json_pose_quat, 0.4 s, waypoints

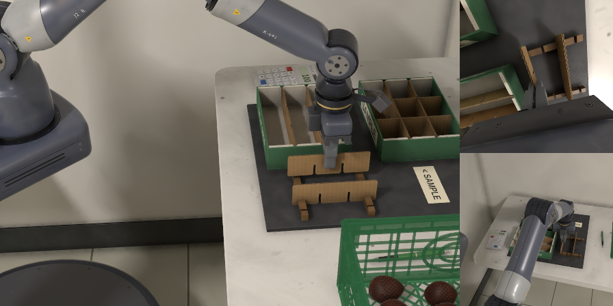R 438 -461 799, 0 1 -100, -63 -77 0, 3. Camera -468 -1176 1659, 54 59 -59, 72 -69 -2
{"arm": {"position": [0.438, -0.461, 0.799], "rotation": [0.003, -0.941, 0.337, 0.003], "gripper": 0.003}}

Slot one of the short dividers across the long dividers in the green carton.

{"arm": {"position": [0.461, -0.425, 0.858], "rotation": [0.002, -0.942, 0.337, 0.003], "gripper": 0.000}}
